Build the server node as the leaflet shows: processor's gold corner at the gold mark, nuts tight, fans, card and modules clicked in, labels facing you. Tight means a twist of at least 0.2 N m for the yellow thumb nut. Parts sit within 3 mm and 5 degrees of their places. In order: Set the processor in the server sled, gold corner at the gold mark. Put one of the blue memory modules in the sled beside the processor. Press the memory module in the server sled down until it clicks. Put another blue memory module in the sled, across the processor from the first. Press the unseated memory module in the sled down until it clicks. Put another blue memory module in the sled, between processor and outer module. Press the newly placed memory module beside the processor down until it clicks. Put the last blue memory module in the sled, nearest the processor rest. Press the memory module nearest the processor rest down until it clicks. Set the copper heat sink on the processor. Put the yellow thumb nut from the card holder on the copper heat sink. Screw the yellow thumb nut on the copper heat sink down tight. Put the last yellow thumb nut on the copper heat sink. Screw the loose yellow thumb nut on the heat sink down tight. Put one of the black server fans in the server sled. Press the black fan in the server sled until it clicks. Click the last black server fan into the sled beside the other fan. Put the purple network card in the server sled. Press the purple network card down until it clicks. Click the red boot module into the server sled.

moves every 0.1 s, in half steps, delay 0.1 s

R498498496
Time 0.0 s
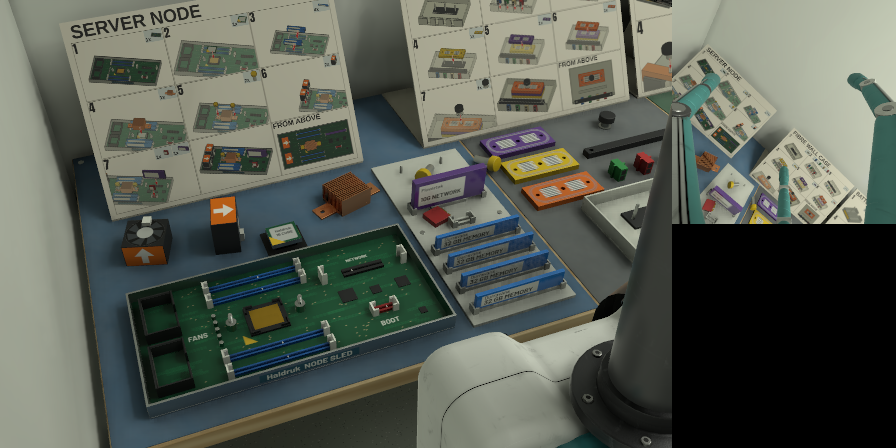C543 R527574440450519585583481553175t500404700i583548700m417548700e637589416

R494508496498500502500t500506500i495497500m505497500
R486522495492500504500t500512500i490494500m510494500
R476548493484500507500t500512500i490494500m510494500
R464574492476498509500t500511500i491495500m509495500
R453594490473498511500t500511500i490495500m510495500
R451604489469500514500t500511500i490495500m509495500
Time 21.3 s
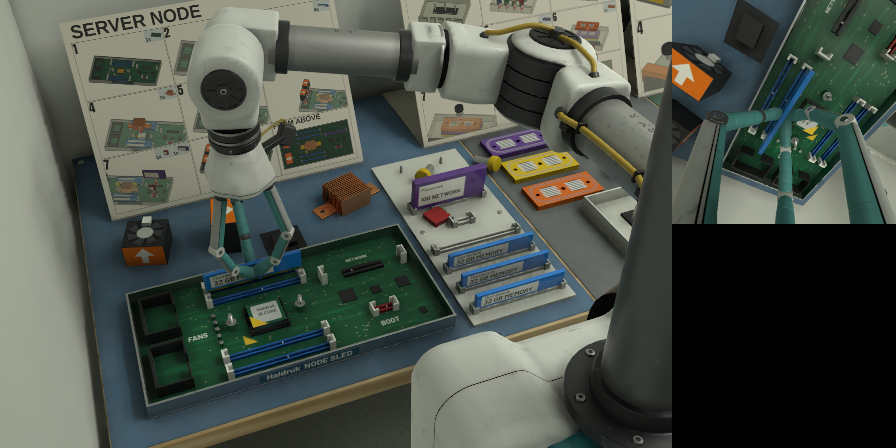C543 R470678419500600500533500406001t500492698i504505697m496505697e558615429

hold
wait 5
R500500496502500500500
R500500496504500500500
R500502496506500502500
R502502496508500504500
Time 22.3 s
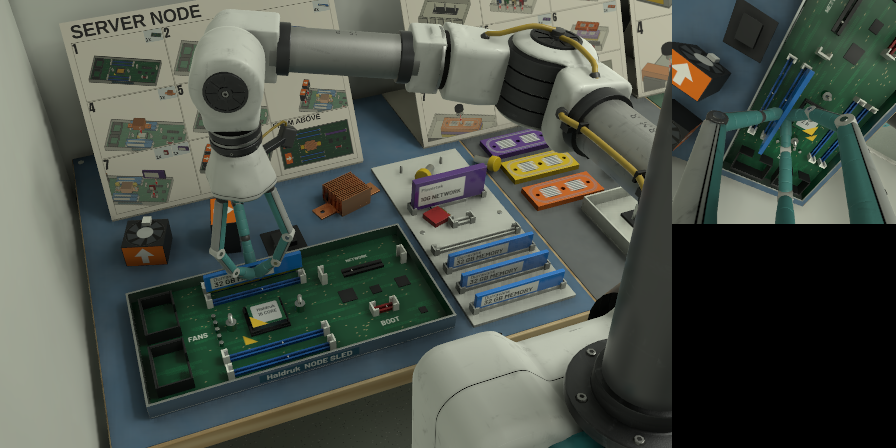C543 R470678419499600501533501406001t500492698i504505697m496505697e558615429

R502506496
R502510498506500502500
R500514498
R498516498
R498518498
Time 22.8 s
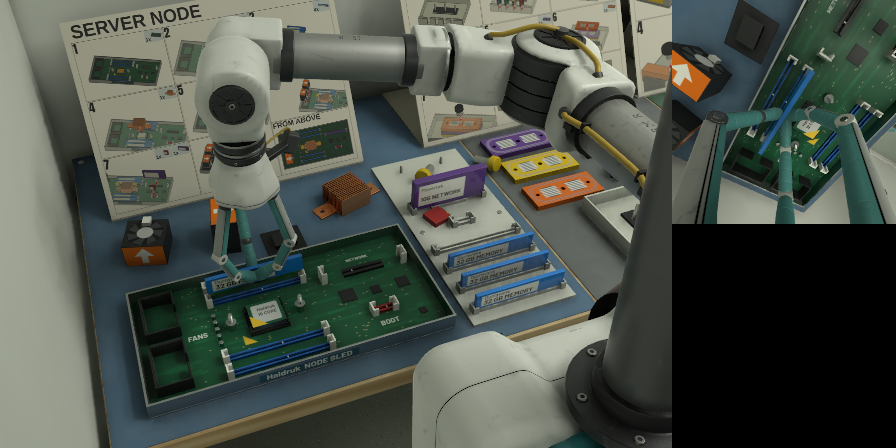C543 R470680419498600505533505406001t500492698i504505697m496505697e559615429

R498518496
R500516498
R500516498
hold
hold
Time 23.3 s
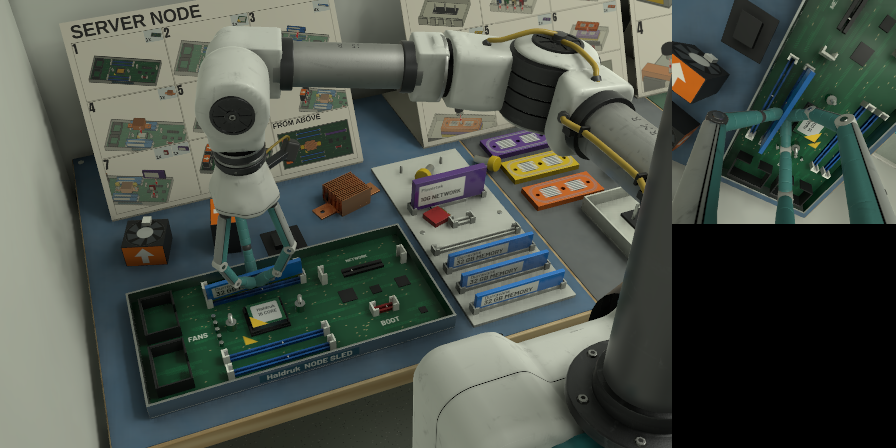C543 R470683419498600505533506406001t500492698i504505697m496505697e559617429

hold
R500502498
R500500498
R500498498
Rt500515494i484488492m516489492
R502498498t500505499i495496498m506496498
Rt500499500i501500500m499500500
Rt500499500i501501500m499501500
Rt500499500i502501500m499501500
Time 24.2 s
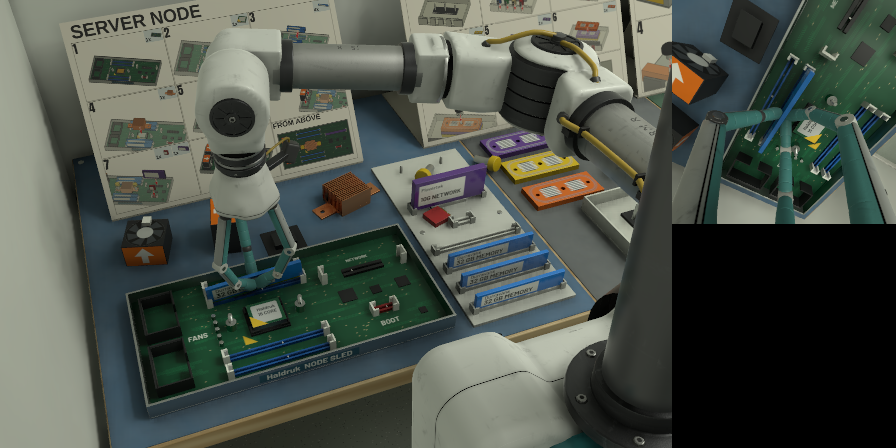C543 R470683419498600505533506406004t500491698i504506698m495506698e559617429

Rt500499500m499501500
R498496498i501500500
Rt500499499
hold
Rt500501500
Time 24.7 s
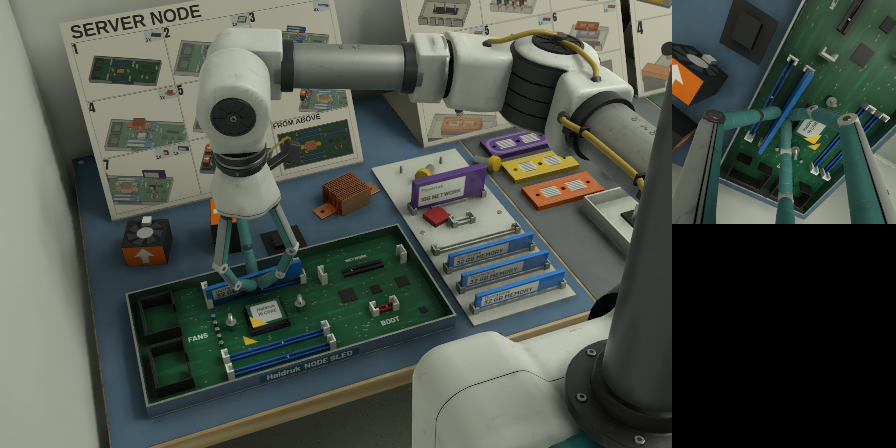C543 R470683419498600505533505406008t500489698i506507698m493507698e559617429

Rt500501500
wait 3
R500488498
R500478498
R500468498
R498466498t500498500i502501499m498500499
R498476498t500491501i510504501m490504501
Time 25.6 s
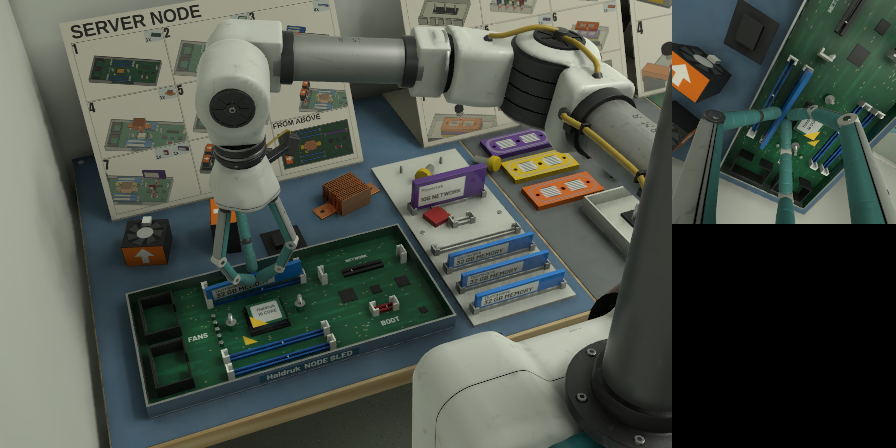C543 R470680419498600505533506406008t500489698i507507698m493507698e559615429

R498486500t500484501i516507501m484507501
R498494502t500481502i519508502m481509502
R496498504t500481501i518509501m482509501
R496500506498500498500t500485501i515508501m486507501
R494500506i509505500
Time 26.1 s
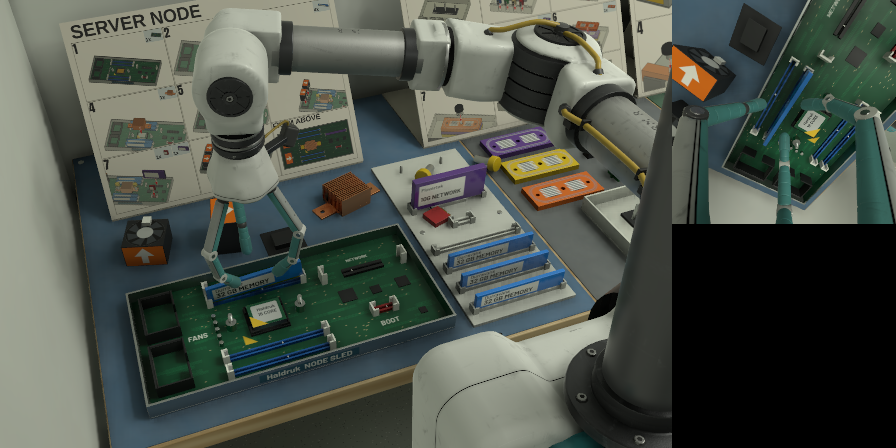C543 R470678420498600505533505406058t500464700i530518699m470518700e559614429

R494500506t500496500m496502500
R494498508498500498500
R496498508i501500500
R496498506498498498500m499500500
R496500506
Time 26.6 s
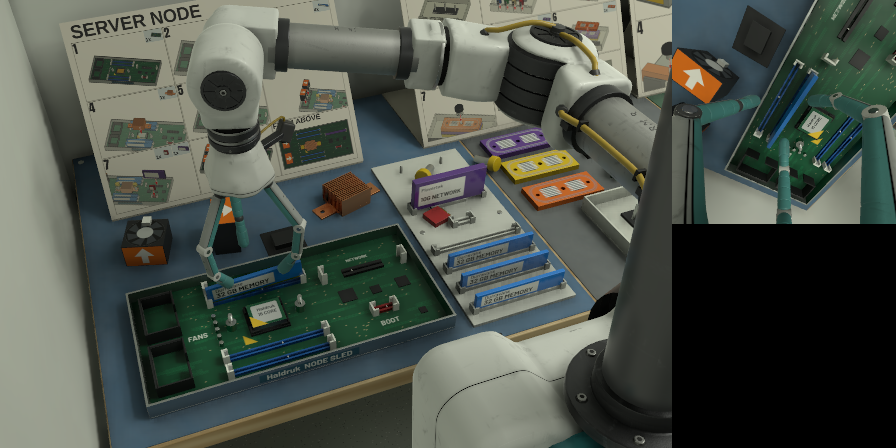C543 R469678422499600503533503406071t500458700i536521699m464521700e558614429

R494500506498500498500
R494500506
R494498506498500498500
R496498508
R496498508498500498500
